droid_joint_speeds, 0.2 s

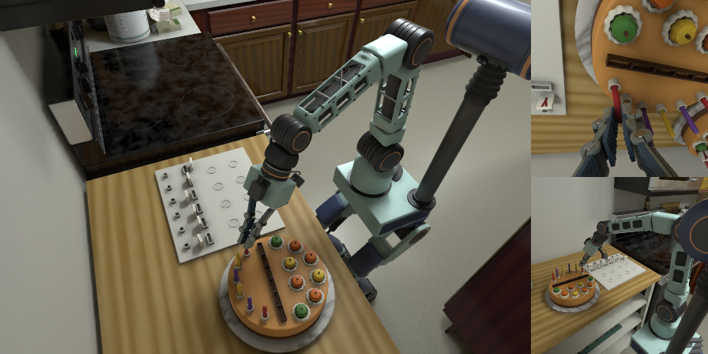R joints -1 2 13 109 7 40 -13, 530 153 1031, 46 21 -86, -40 92 1, 8. Torso joints 229. Base. Camera 672 581 1759, -27 -61 -75, -92 39 1

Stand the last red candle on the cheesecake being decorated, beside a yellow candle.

[0.00, 0.03, 0.00, 0.05, 0.00, -0.08, 0.00, 0.96, 0.000, 0.000, 0.000, 0.00]
